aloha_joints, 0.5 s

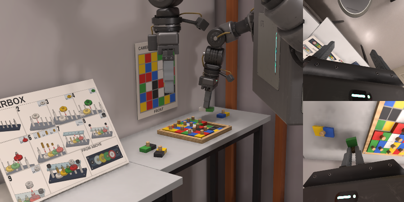R joints 81 111 -103 94 -59 2 92, 198 -740 73, 15 -5 -99, 34 94 0, 12. L joints 131 11 -102 122 -64 32 -156, 382 64 330, 0 0 -100, 0 100 0, 110. Torso joints 765. Base. Camera 415 1119 539, 1 -97 -23, -100 0 -3
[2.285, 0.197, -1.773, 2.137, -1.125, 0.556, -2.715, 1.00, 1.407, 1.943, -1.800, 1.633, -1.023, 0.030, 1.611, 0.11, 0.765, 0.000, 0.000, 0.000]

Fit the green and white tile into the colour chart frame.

[2.287, 0.197, -1.771, 2.135, -1.126, 0.560, -2.717, 1.00, 1.432, 1.988, -1.788, 2.110, -1.113, -0.220, 2.220, 0.00, 0.764, 0.000, 0.000, 0.000]
